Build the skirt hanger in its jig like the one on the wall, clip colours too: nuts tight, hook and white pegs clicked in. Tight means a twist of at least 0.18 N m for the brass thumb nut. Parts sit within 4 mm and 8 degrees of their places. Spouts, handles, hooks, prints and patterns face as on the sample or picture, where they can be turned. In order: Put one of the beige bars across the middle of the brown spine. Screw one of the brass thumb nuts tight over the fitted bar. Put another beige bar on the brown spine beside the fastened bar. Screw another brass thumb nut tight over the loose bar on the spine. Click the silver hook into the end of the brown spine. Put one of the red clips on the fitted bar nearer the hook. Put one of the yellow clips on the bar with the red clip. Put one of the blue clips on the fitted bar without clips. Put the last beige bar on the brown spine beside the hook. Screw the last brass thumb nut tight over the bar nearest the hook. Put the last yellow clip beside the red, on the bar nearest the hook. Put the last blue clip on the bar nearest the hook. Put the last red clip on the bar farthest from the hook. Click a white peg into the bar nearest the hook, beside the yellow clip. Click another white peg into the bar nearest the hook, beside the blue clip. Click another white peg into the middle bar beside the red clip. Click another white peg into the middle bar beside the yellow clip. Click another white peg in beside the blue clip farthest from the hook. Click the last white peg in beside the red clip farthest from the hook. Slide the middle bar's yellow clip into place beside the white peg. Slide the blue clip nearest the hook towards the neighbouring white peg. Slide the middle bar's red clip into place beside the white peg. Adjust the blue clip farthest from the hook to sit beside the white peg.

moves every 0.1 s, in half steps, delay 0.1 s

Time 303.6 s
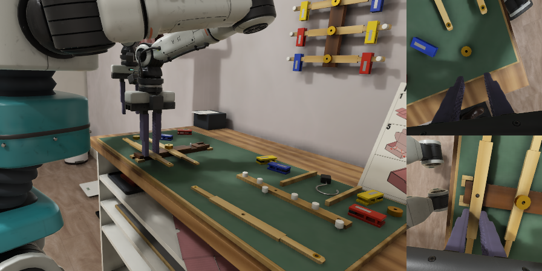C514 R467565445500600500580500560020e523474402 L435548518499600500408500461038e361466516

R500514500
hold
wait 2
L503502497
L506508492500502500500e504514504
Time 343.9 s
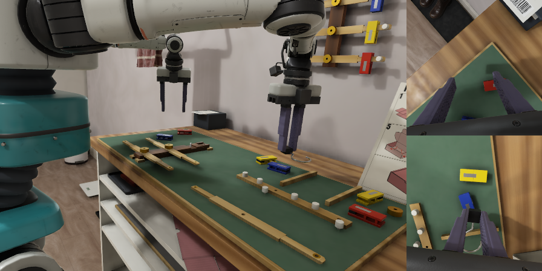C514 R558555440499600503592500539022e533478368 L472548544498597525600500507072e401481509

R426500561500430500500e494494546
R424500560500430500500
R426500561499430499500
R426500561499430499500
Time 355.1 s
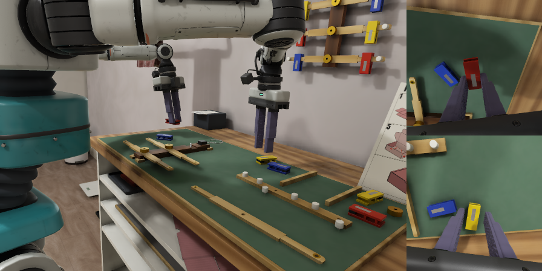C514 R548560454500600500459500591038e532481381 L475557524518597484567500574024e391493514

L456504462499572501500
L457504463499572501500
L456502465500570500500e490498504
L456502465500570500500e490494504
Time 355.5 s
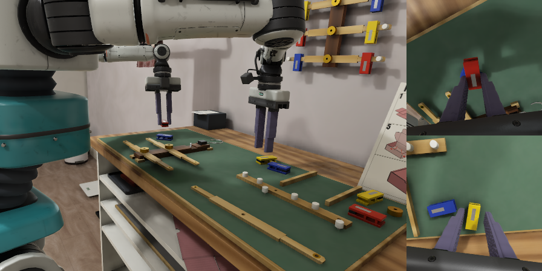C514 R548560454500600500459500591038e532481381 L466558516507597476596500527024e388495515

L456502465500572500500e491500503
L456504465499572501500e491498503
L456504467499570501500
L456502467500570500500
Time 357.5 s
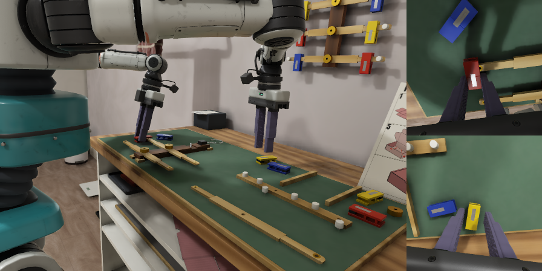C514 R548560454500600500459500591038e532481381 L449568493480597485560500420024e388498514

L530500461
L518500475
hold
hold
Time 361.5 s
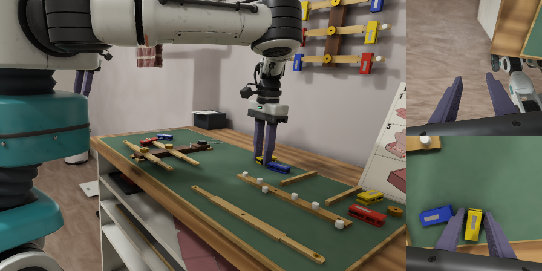C514 R548570454500600499460501592038e532485383 L381541531485597480581500441045e325485510

hold
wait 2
R500500500501500501480
hold
R500500500
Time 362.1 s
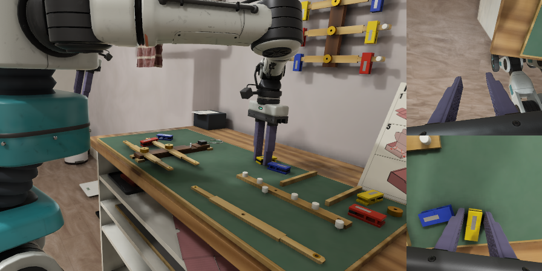C514 R548570454499600500460500592038e532485382 L381541531485597480581500441045e325485510

hold
hold
hold
R500496500
R500474500499500499493
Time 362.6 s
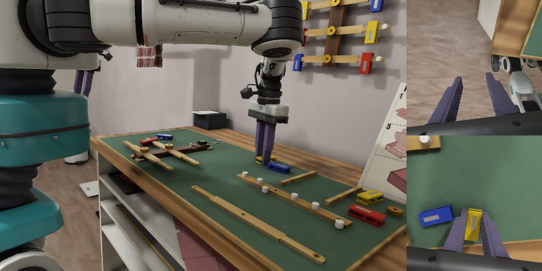C514 R548570454499600500460500592024e532485382 L381541531485597480581500441045e325485510

R494450497
R465442480500496500500
R432448462501490501500
R408470449500488500500e505478438
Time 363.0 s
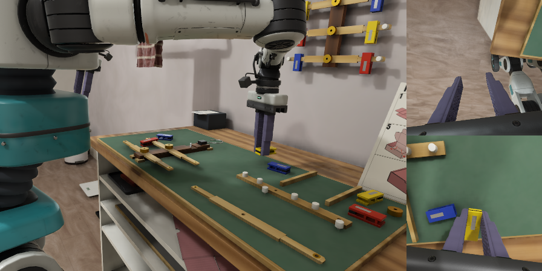C514 R545561452500600500459500591024e532481379 L381541531485597480581500441045e325485510

R397492443499488501500e502484443
R395506440497486503500
R393508438497486503500
R395508440499486501500
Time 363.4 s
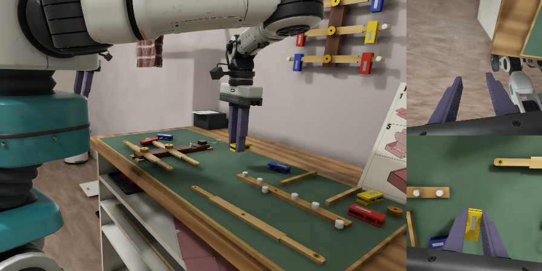C514 R523558440500600500450500587024e533478366 L381541531485597480581500441045e325485510

R400508443500486503500
R418508453500490503500
R439506467499494501500
R467504482499496501500
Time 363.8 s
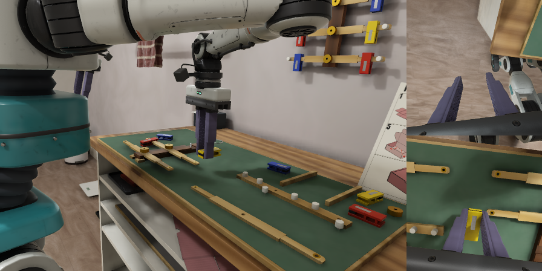C514 R503559428500600501442500582024e533479359 L381541531485597480581500441045e325485510

hold
hold
hold
R499522501e501498504
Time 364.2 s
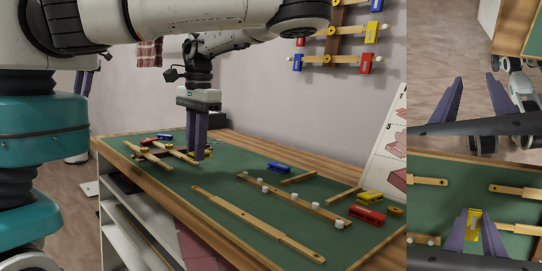C514 R499559425500600500441500581024e533480359 L381541531485597480581500441045e325485510

R497542503e502508511
R496540507
R491530511
R487516515
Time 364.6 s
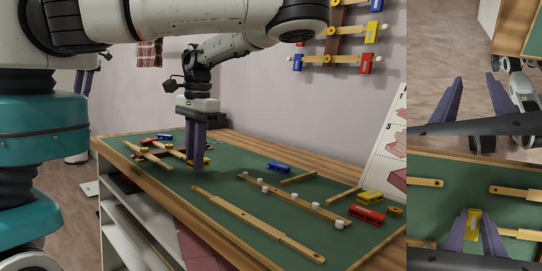C514 R498566426500600500441500581024e533481362 L381541531485597480581500441045e325485510

R484506521
R476500533
R469500543
R467500547
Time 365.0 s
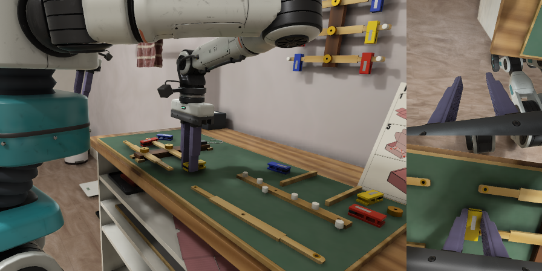C514 R494568431500600500441500581024e533482370 L381541531485597480581500441045e325485510

R470498541501500501500
R482500522
R496500507
R500500500
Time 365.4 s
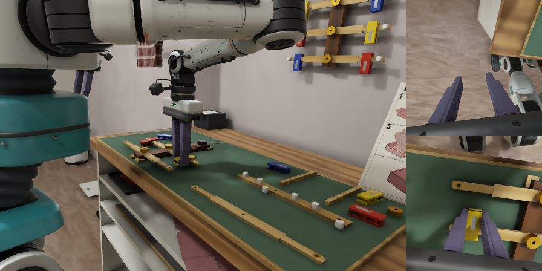C514 R488568439499600500441500581024e532482380 L381541531485597480581500441045e325485510

hold
R500500500500500500514
R500500500
hold
hold
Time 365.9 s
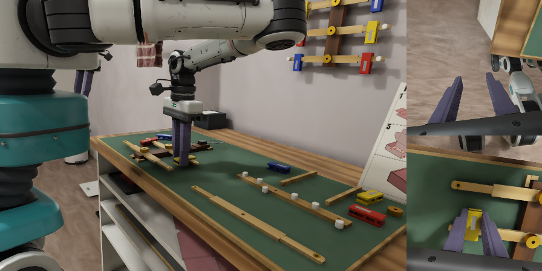C514 R488568439499600500441499581024e532482380 L381541531485597480581500441045e325485510

hold
hold
R500496500
R500474506500502500500
R497452517500506500500e494472514
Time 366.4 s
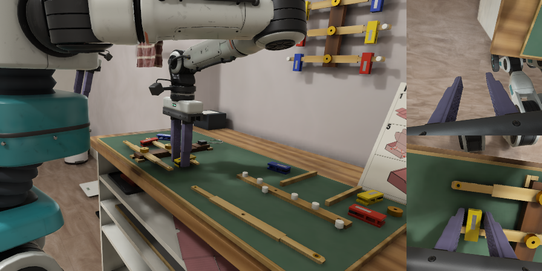C514 R488568439499600500441499581038e532482380 L381541531485597480581500441045e325485510

R488448552499518499500e486466549
R482456586499530499500e475474581
R475476608500536500500e467488594 L500502500
R475496617500540500500
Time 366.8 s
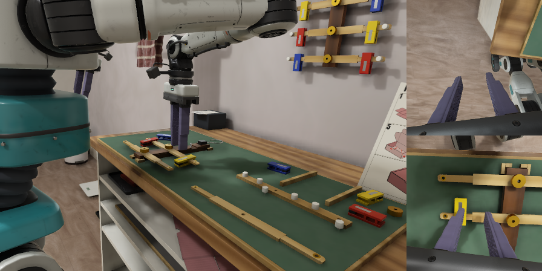C514 R486558450500600500452500588038e529476390 L381541531485597480581500441045e325485510

R472506619501542501500
R473506621503542500500
R473506621501542499500
R473508621501542499500
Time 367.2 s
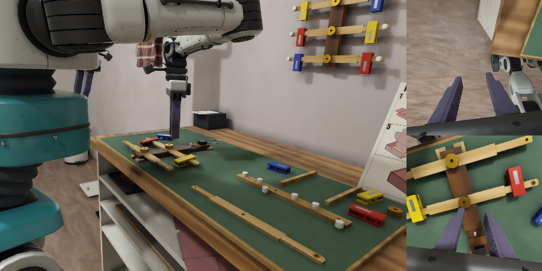C514 R480558476499600499482501598038e517478412 L381541531485597480581500441045e325485510

R473508615504540499500
R476506610504538499500
R483506593501532499500
R486506570501524499500
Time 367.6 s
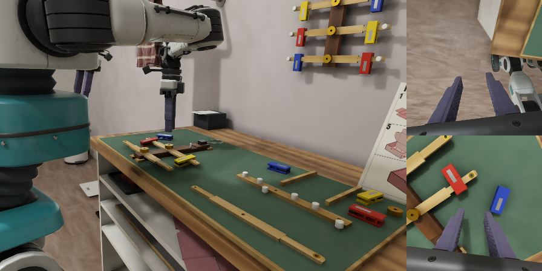C514 R473559501499600499513501599038e498482431 L381541531485597481581500441045e325485510

R493506539504512499500
R501502513504504499500
hold
hold
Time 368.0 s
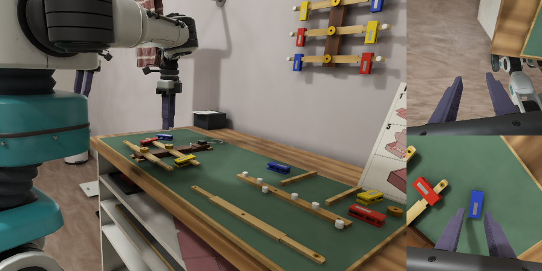C514 R471559511499600500524500597038e486485437 L381541531485597480580500441045e325485510

hold
hold
R501524501
R501546501
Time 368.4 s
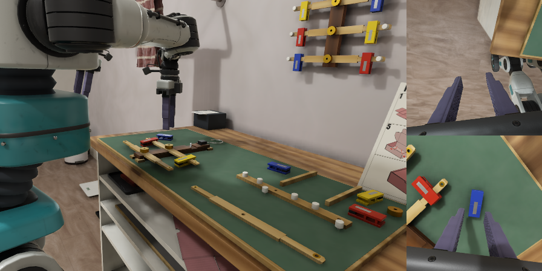C514 R471560511499600501524499597038e487485437 L381541531485597480581500441045e325485510

R501550501499500499500
R501540501
R499522501
hold
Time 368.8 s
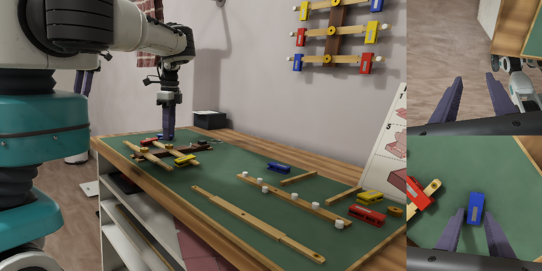C514 R471570511500600500524500597038e485490438 L381541531485597480581500441045e325485510

R500500500
hold
R501500499500500500480
hold
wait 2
